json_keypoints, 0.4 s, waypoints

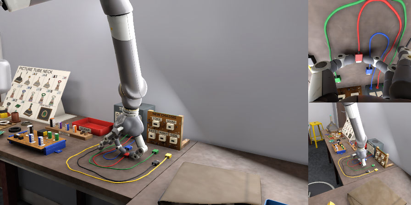R 577 -57 8, 5 14 -99, -17 98 13, 20, tips 0 -25 157, 30 111 167, 0 19 160, -30 111 167. Base. Camera -124 -789 465, 74 63 -23, 66 -75 3
{"arm": {"points": [571.7, -74.0, 127.1, 580.7, -77.1, 5.8, 574.1, -37.6, 11.0], "thumb": [0.0, -24.8, 157.2], "index": [30.3, 111.1, 167.4], "middle": [0.0, 18.9, 159.7], "ring": [-30.3, 111.1, 167.4]}, "base": [0.0, 0.0, 0.000]}

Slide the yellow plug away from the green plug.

{"arm": {"points": [571.7, -74.1, 127.1, 581.4, -81.1, 5.3, 573.4, -33.8, 11.5], "thumb": [0.0, -26.8, 157.2], "index": [30.3, 124.1, 157.3], "middle": [0.0, 24.9, 159.7], "ring": [-30.3, 124.1, 157.3]}, "base": [-0.3, 0.0, 0.000]}
